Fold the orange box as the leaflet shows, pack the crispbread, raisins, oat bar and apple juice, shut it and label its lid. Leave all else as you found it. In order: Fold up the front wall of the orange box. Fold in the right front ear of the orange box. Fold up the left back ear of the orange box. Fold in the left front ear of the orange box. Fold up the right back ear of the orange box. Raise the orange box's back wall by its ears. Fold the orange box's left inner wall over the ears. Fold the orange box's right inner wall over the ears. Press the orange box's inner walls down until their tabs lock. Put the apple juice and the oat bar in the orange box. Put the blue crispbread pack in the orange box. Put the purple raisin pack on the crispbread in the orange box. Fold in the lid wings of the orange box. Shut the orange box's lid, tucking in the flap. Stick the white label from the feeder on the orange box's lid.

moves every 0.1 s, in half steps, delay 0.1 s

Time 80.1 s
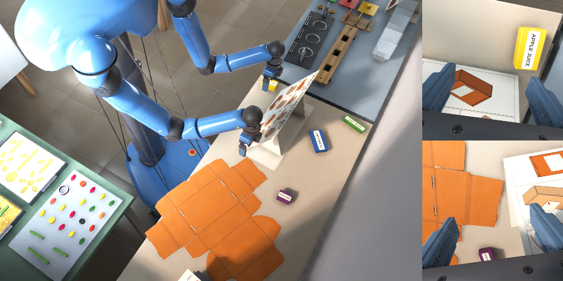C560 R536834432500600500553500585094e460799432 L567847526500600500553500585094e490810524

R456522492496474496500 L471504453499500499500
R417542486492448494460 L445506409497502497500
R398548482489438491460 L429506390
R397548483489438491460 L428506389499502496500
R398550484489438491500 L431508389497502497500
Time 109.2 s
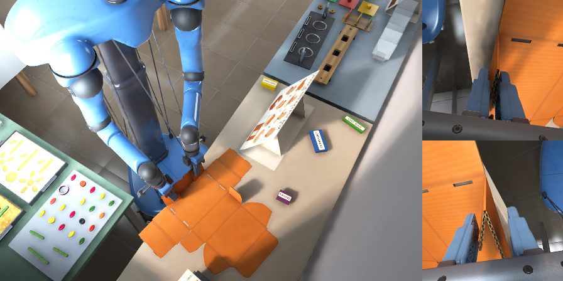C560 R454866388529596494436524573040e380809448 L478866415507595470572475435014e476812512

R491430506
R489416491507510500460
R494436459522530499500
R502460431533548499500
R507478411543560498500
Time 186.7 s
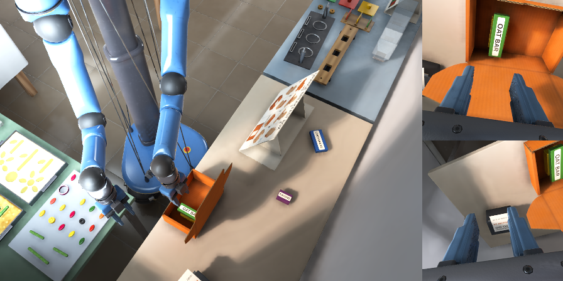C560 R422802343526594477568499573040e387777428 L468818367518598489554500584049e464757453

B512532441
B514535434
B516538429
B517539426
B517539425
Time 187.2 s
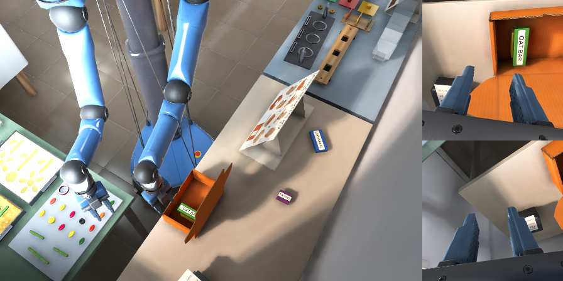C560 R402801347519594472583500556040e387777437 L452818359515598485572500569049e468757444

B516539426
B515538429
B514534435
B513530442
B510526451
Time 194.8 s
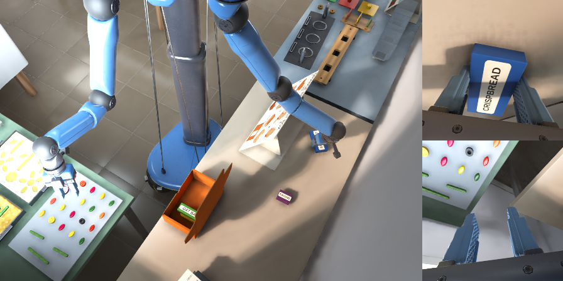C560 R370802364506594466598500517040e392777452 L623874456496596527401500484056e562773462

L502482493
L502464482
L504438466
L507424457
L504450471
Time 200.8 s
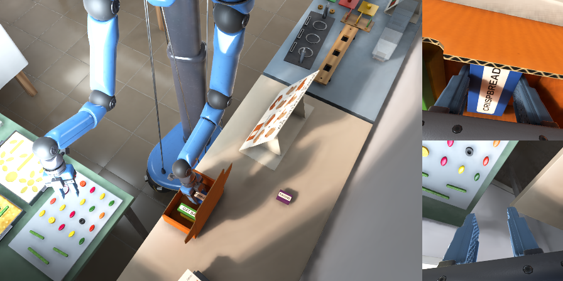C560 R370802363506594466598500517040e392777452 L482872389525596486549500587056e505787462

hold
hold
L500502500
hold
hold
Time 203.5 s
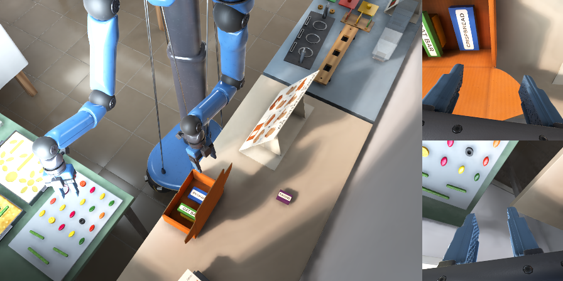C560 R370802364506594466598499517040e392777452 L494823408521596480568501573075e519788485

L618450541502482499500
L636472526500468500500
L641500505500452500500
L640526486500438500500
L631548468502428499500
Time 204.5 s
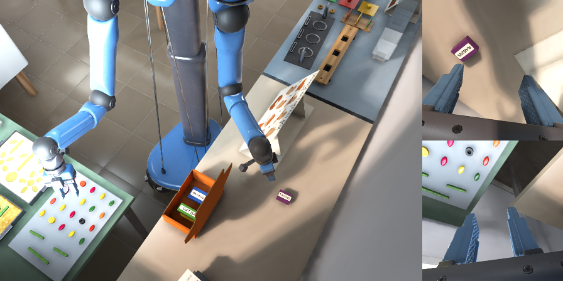C560 R370802364506594466598500517040e392777452 L557834400525597507471501596075e516789474

L551570432498426501500
L541566433498430501500
L532562437498436501500
L524556440498444501500
L516538458498460501500
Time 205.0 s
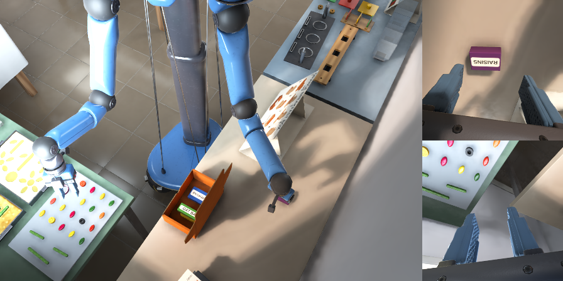C560 R370802364506594466598500517040e392777452 L569852382515597520418500558075e528782445

L506516483498482501500
hold
hold
hold
hold
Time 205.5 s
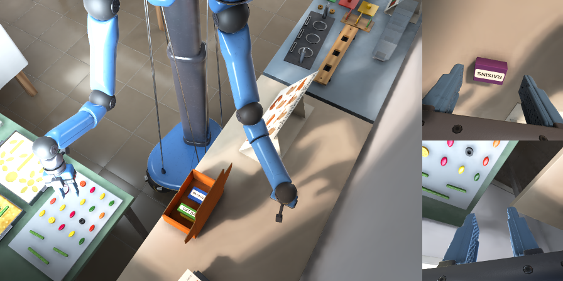C560 R370801364506594466598500517040e392777452 L571856378511597521412500547075e533776436

L513530523500500500497
L526560546
L523564545
L516552530
L510544520
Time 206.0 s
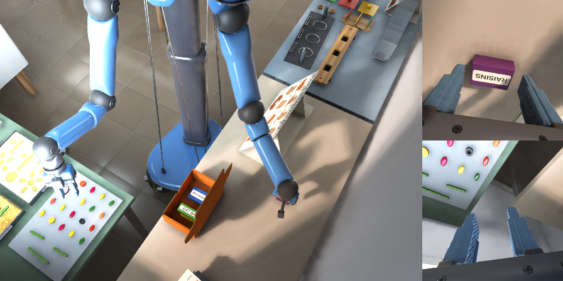C560 R370802364506594466598500517040e392777452 L575867386511597521412500547072e535777438

L508538514
L505522507
hold
hold
L498498501500500500495
hold
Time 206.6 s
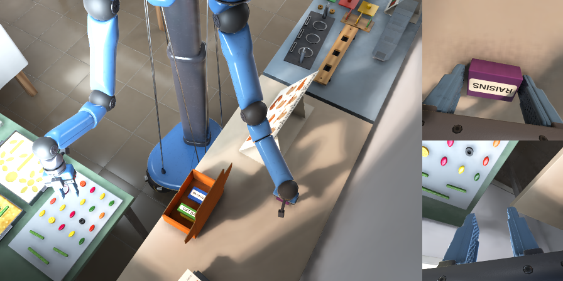C560 R370802364506594466598500517040e392777452 L576874389512597521412500547072e537776436

L500500500500500500495
L500500500
L500498500500500500495
hold
L500500500500500500495
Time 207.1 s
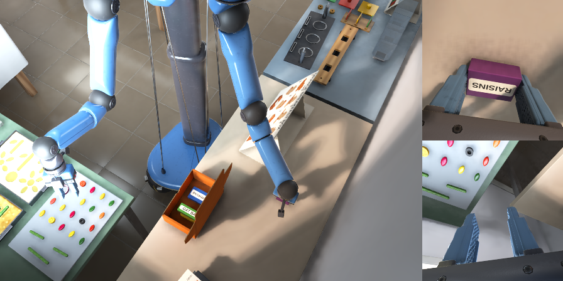C560 R370802364506594466598500517040e392777452 L576874389512597521412500547062e537776437

hold
L500500500500500500495
hold
L500498500500500500495
L499482496500500500504
L495462491
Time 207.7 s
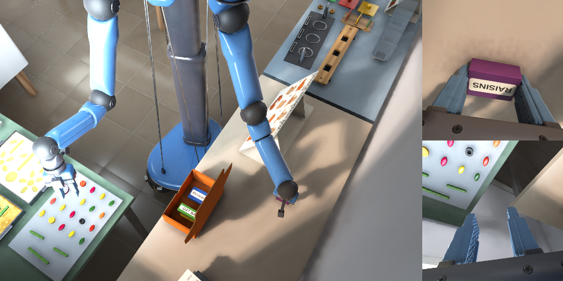C560 R370802364506594466598500517040e392777452 L576874389512597521412500547059e537776436

L489438483
L488424479
L492448486
hold
L500500500
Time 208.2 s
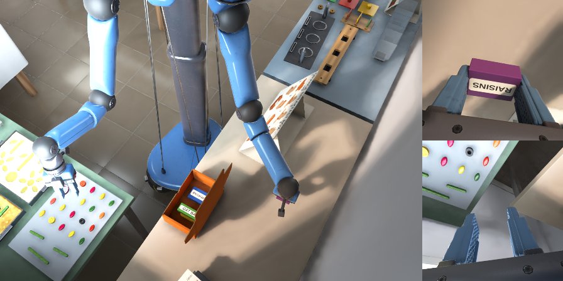C560 R370801364506594466598500517040e392777452 L574860385512597521412501547059e533779440

hold
hold
L500498500
L495482510500512500500
L485454529500534500500
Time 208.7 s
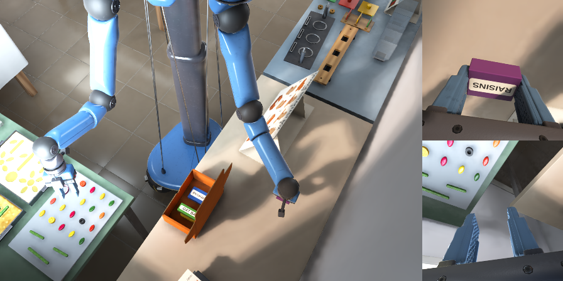C560 R370802364506594466598500517040e392777452 L574860384511597521412500547059e533778440

L476432543502550499500
L465422549502558499500
L458418552502564499500
L450418553501570497500
L437420554501576497500
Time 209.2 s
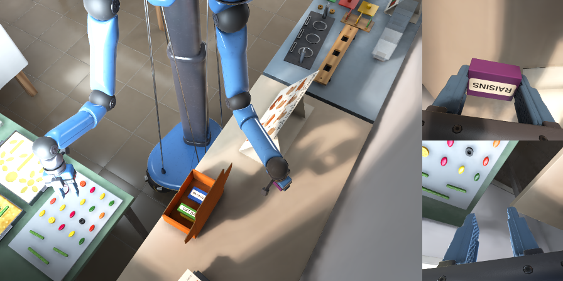C560 R370802364506594466598500517040e392777452 L567842395521597514442501582059e522787460

L424420554502582499500
L408422552502586499500
L392428549502588499500
L380438543502588499500
L365452534502586499500
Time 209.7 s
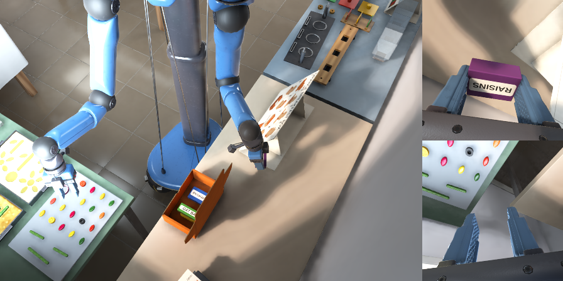C560 R370802364506594466598500517040e392777452 L547822408527596497509501600059e513788487

L357472522501578502500
L355498506501566504500
L360522487501550504500
L373546469501530504500
L391564456
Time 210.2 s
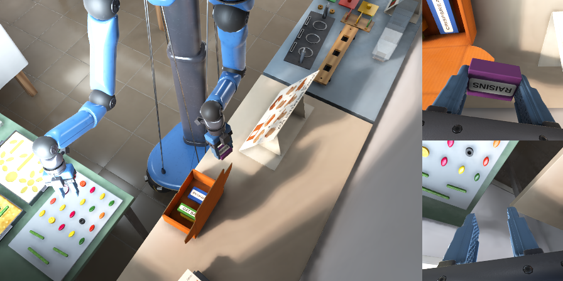C560 R370801364506594466598500517040e392777452 L509814414519596481572500570059e521787495

L415576444501492502500
L439580440501478502500
L458580439501470504500
L473580440501466504500
L484578440499462503500
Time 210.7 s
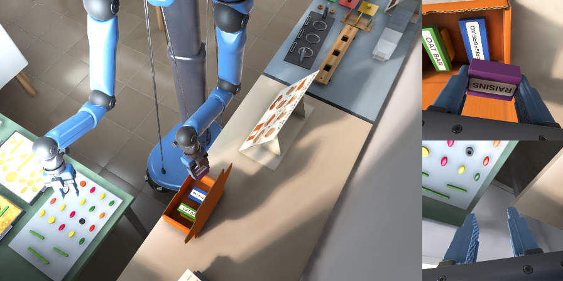C560 R370802364506594466598500517040e392777452 L485835399519597483568499574059e514789477

L490564450499466503500
L496534472499480503500
hold
hold
hold
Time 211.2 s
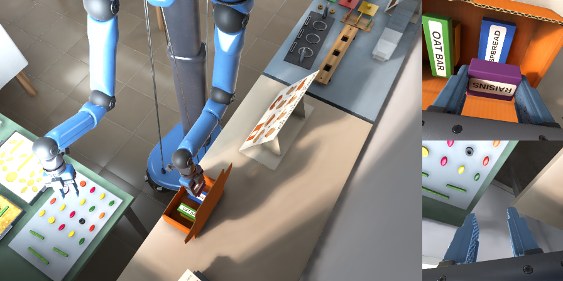C560 R370802363506594466598500517040e392777452 L483849389521597488549500587059e508788466

L511540494
L521578488501500497500
L515580490
L505562496
L501542502
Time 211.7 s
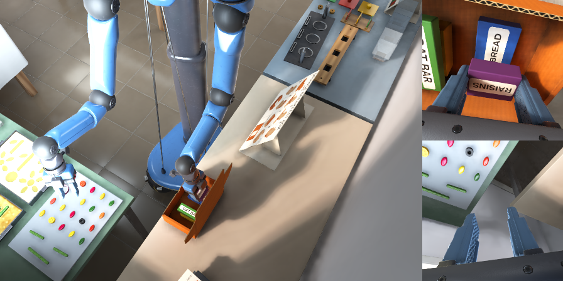C560 R370802364506594466598500517040e392777452 L486861387522597489549499587059e508787464

L499524503498500501514
L498510501
L500502500
hold
hold
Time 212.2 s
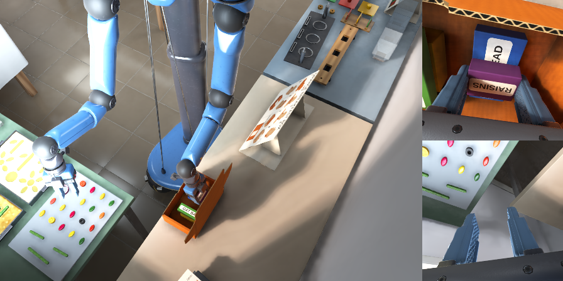C560 R370801364506594466598500517040e392777452 L486868387522597488549500587059e507787463

hold
hold
hold
R496498506500492500500 L497468503
R489500511499484498500 L495438504
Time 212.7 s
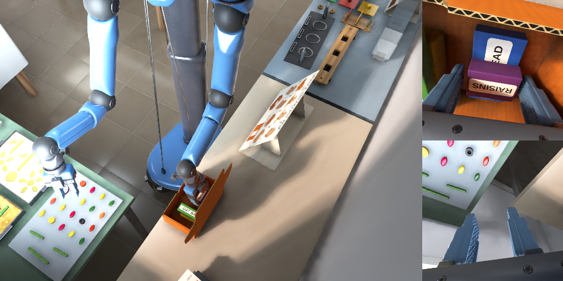C560 R370802364507594466598500518040e392777452 L486867387522597488549500587073e507787463

R487500511499482498500 L495428504
R487500511500482500500 L491428505502500499467
R487498511500482500500 L478432510
R487498511499482498500 L463438516500500500500
R486500509499482498500 L458442520
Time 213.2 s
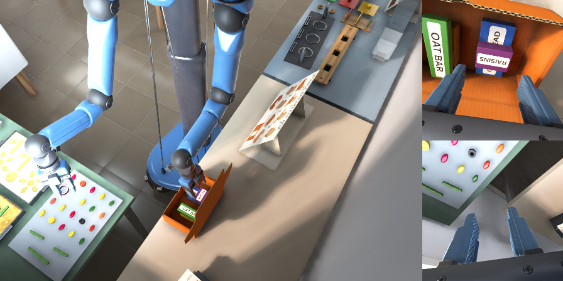C560 R366801367513594468594499535040e389777453 L481848389521597488549500587062e508788466

R488500509499482498500 L460446519
R492498507 L475468512
R497498503
L500500500
L502500499
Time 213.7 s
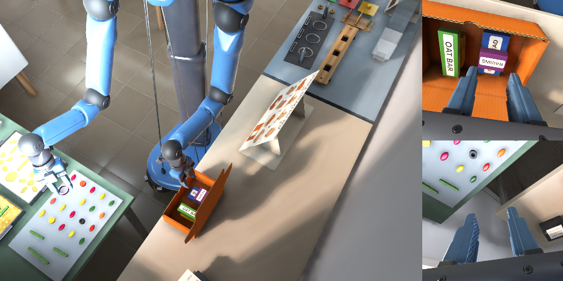C560 R364801369518593469590498544040e387776453 L475839393522597488549500587040e507788466

hold
hold
B500498502
B499495508
B499490517
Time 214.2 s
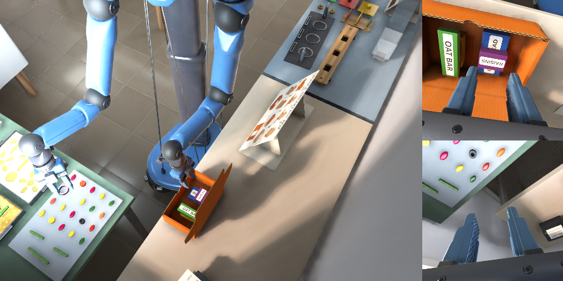C560 R364801368518593469590498544040e387776453 L475839392521597488549500587040e506788466

B499485527
B499480536
B499476544
B500472551
B500468558
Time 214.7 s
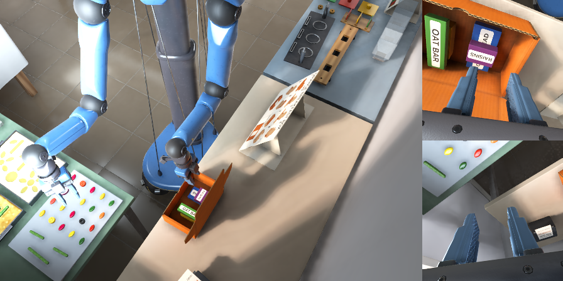C560 R372801360521593471584498554040e385776446 L479839396523597490539500592040e502788473

B499465564
B499462569
B500460573
B500459577
B500458579
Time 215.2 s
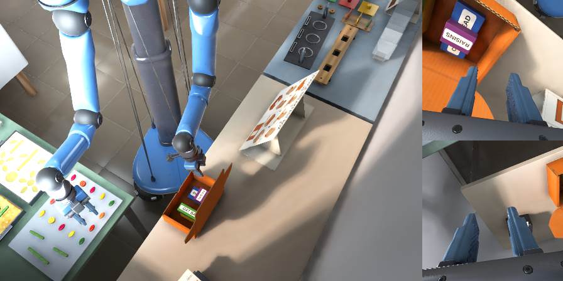C560 R392801343527593477568498573040e382776430 L486839405524597496514500599040e489788485

B500457579
B500456579
B500457578
B500459576
B499461572
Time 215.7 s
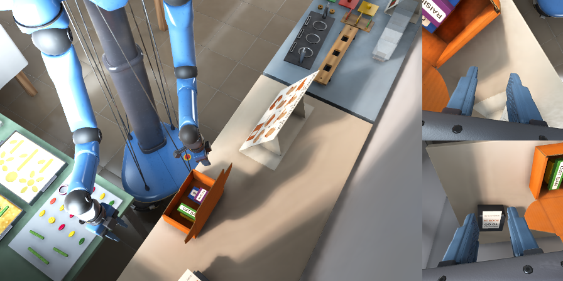C560 R423801330533593488540498592040e385776411 L492839420524597505481500598040e470788495

B499463568
B499466562
B500470556
B499473549
B499477542
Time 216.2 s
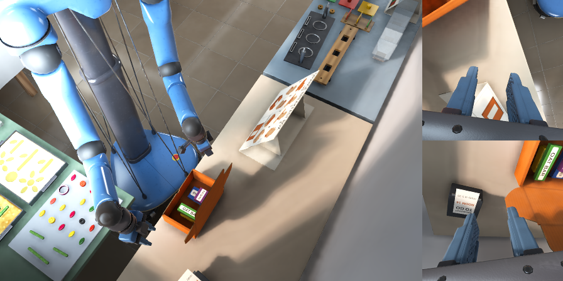C560 R448801327535593496516498599040e392776396 L493839431522597510458500591040e453788499

B499482533
B499487525
B499492516
hold
hold
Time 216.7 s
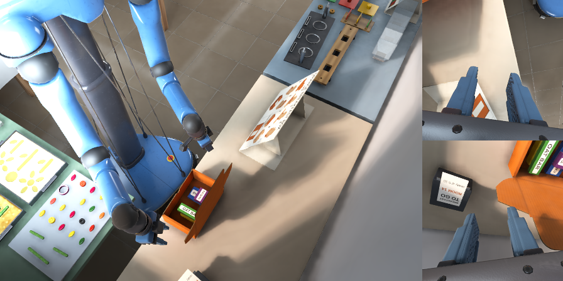C560 R458802328536593500506498600040e397776390 L492839436521597513449500586040e444788500

hold
hold
hold
hold
R498502499 L500502500
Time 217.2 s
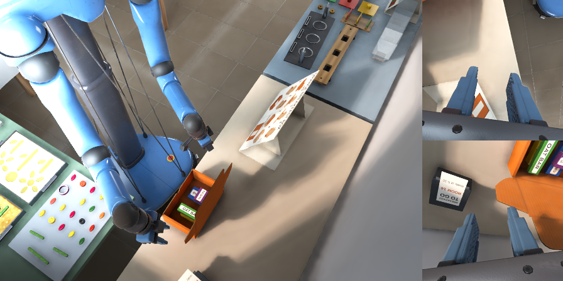C560 R459801328536593500506498600040e397776390 L493839436521597513449500586040e445788500

R500514500e500514500 L500514500e500514500
R502530501e500532500 L500532500e500532500
R502544501e499542502 L500544500e500542500
R500552500e497544503 L500550500e499542502
R500548500e499542502 L500546500e499540502
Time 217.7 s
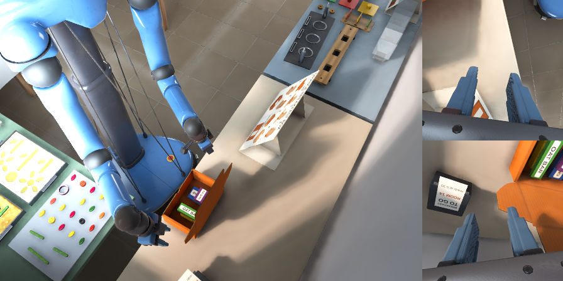C560 R459809328536593500506498600040e396782390 L493847436521597513449500586040e445793500

R500538500e500540500 L499538502e500540500
R500536500e500540500 L500538500e500540500
R499532502e501540498 L500534500e500540500
R500520500e503534497 L500520500e500536500
R500506500
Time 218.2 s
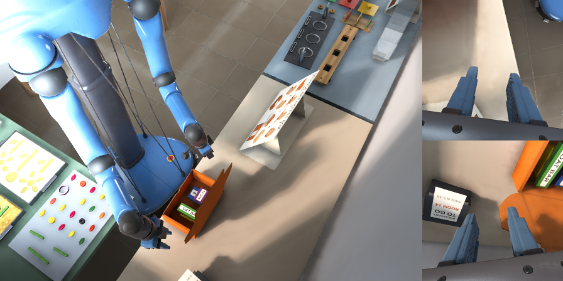C560 R458820328536593500506498600040e396794390 L492858436521597513449500586040e445805500

hold
hold
hold
hold
R512502502500486500500 L510486503492528494500
